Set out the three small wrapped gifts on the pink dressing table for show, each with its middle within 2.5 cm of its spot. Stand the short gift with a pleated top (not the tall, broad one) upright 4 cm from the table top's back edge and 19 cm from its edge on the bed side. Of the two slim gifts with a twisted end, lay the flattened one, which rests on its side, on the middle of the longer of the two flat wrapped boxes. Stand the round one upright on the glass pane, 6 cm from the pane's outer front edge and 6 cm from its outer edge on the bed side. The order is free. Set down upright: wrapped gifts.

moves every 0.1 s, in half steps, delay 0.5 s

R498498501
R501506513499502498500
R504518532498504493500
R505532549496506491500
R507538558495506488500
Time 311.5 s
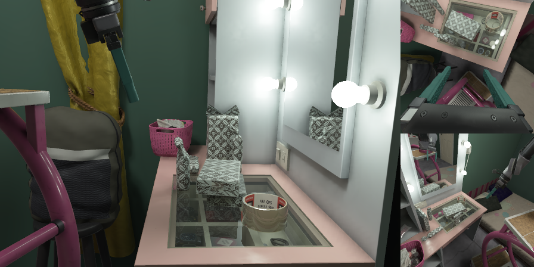C511 R467511409524592532532524408080e412364381

R509540565495508486500
R510542569494510484500
R511546572492510483500
R512548578493510481500
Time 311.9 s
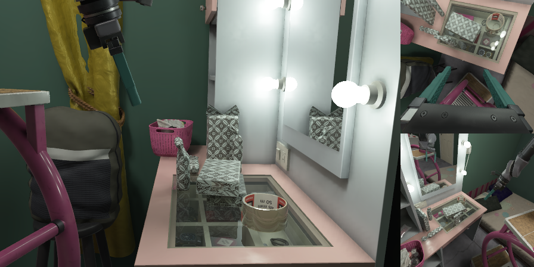C511 R467514414527591531531522408080e414365384

R512554584493510481500
R513558589493512481500e424598664
R515558587493512481500e399616663
R517556581493510481500e387626645
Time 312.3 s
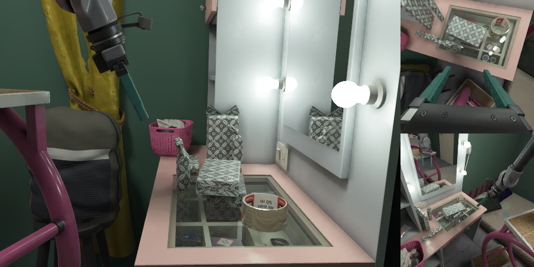C511 R469523427537589525528515405080e416373408

R521554568494508484500e400626616
R522550548495508488500e428612582
R525542523496506493500e463586552
R520528510e486556529
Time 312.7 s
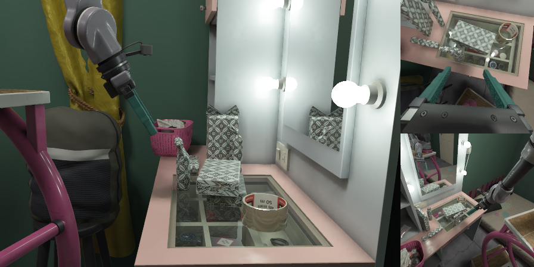C511 R472535445550585517522507403080e406389441

R508512500e497526512
Re499508504
R499498498
hold
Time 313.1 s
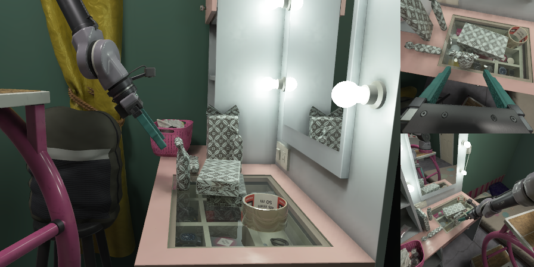C511 R477547458559580510517500401080e386414465

R498512501501500498500
R496534505501500496500e476558527
R514550508501502496500e474590534
R543552510501502496500e493602531
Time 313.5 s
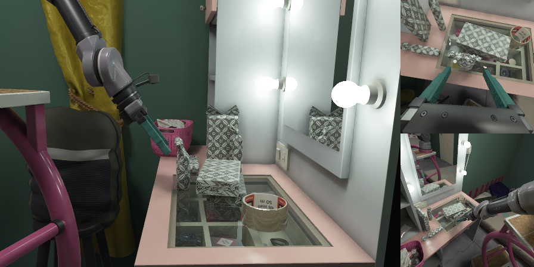C511 R479549459559580510516500401080e384421469

R559548510501502496500e508598523
R552542508e510588517
R536534506501500498500e506570510
R524526503e505550505
R513516499e503530503
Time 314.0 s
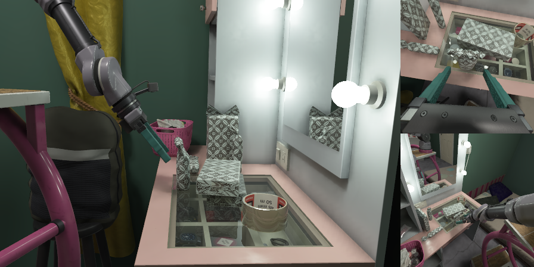C511 R480556460561579510515500401080e381432473

R504504499
hold
hold
R498496499500500500475
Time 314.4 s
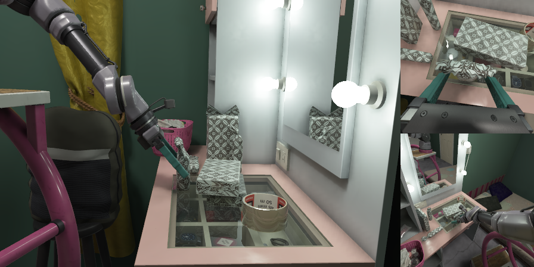C511 R490565462562578509515500401080e383450477

hold
hold
hold
hold
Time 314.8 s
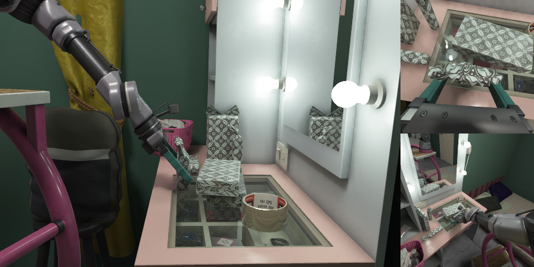C511 R492568462562578509515500401080e383454477

hold
R500498500500500500497
hold
hold
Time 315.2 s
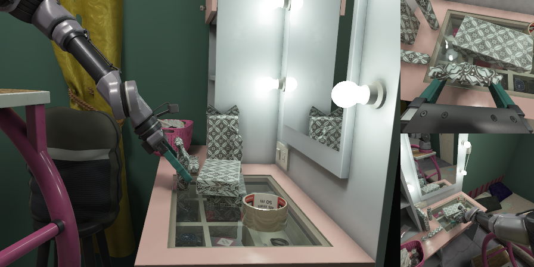C511 R492568462562578509515500401071e383453477

hold
hold
hold
R497496497
hold
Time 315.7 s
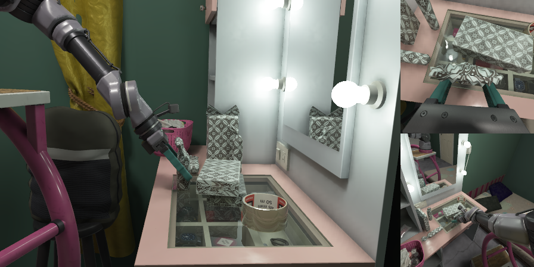C511 R492568462562578509515500401057e384453477

R498496499
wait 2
R499480498
R499460498
R502436494
R508418488
R523412471500498500500
R538420459
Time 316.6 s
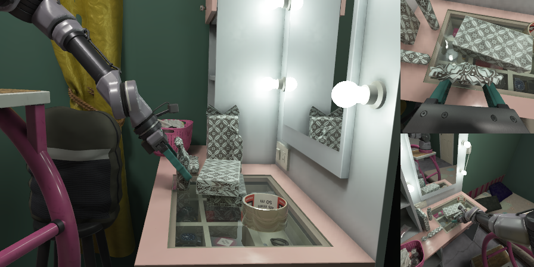C511 R492568462562578509515500401057e383453477

R561442450500498500500
R576464450
R589482450500498500500
R590494452500496500500e593506472
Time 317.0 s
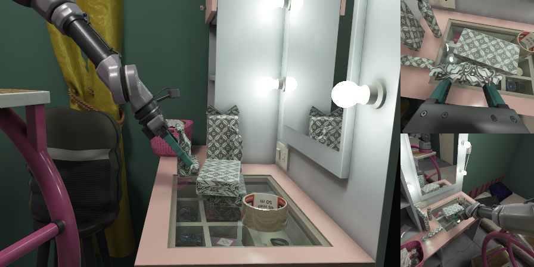C511 R493556461562578509515500401057e384441475

R592502451e591518469
R591508456e590520467
R593512457e589524462
R591516456500498500500e588530460
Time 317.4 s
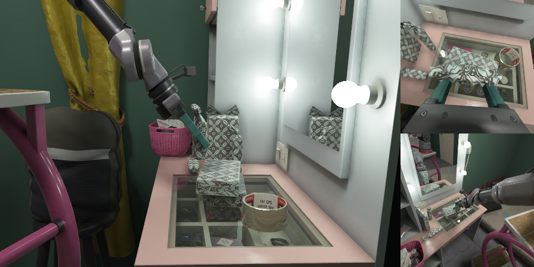C511 R503544453562578510516500401057e397429469

R588522458
R588524458501498498500
R588530460
R585534463
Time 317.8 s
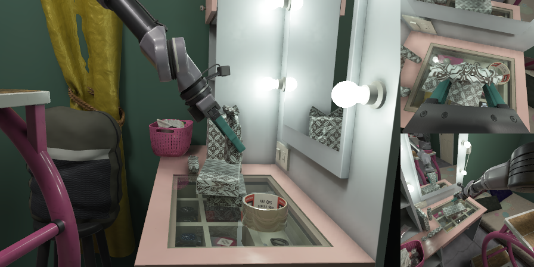C511 R525544442562578511518500402057e417431463

R572536466501498498500e562550455
R557538472e549552464
R535536485e531546477
R517530492e518536488
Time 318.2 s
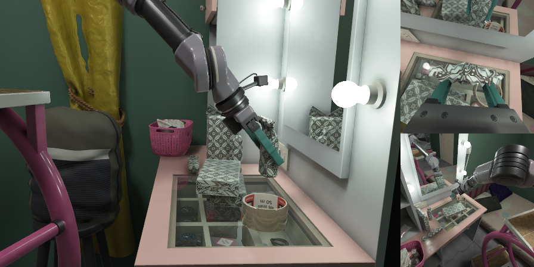C511 R545549433562578512519500402057e436438454

R503516497e505522497
Re502508501
R498496499
hold
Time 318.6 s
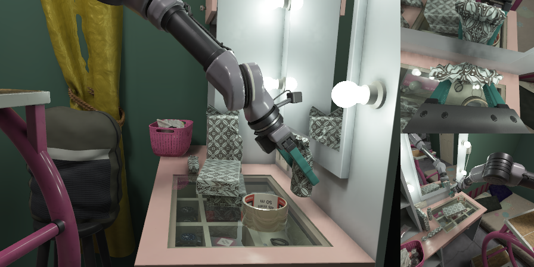C511 R561558426562578512520500402057e449448444

hold
hold
hold
R498494499
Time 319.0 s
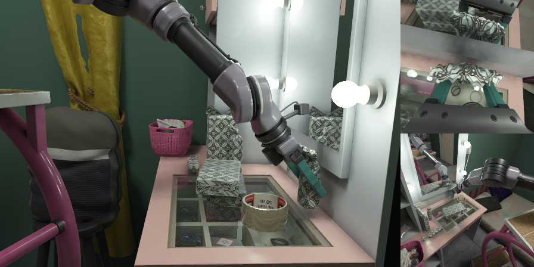C511 R564562425562577513520500402057e452453443

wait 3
R496512501
R496526501501498502500
R498526499
R501514498500500500500
R498508501
R498504501500500500523
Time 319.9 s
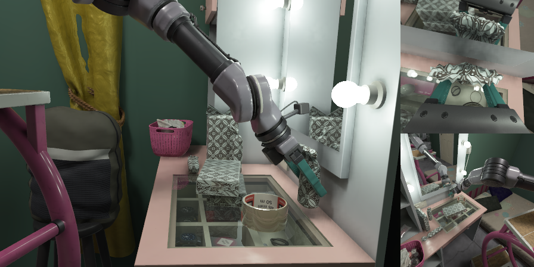C511 R564562425562577512520500402057e452453443

hold
hold
hold
hold
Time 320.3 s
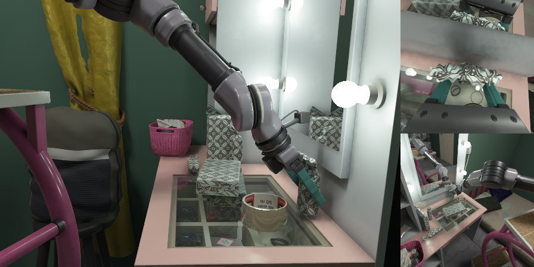C511 R564567425561578513521500402057e453456442

hold
hold
hold
R484480498e486490515
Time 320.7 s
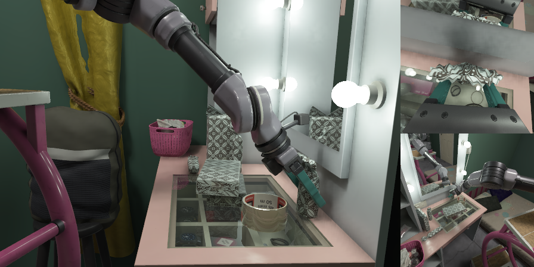C511 R563568425561578513521500402072e453457442

R466462497500498500500
R445446504500490500500
R428446511499482502500
R423454524499472504500
R424466535498466506483
R430478545496464507500e473462515
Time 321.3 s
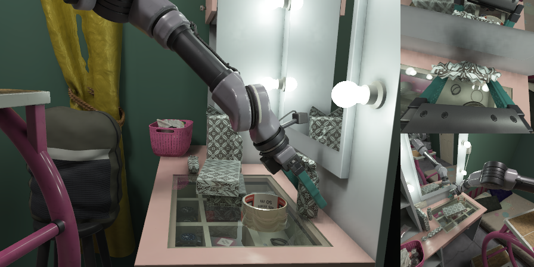C511 R561566425561578513521500402080e452456443

R435482555496464505500e473470515
R440488560496464505500e476474512
R445488564498464506500e481474507
R447492566496464507500e481478507
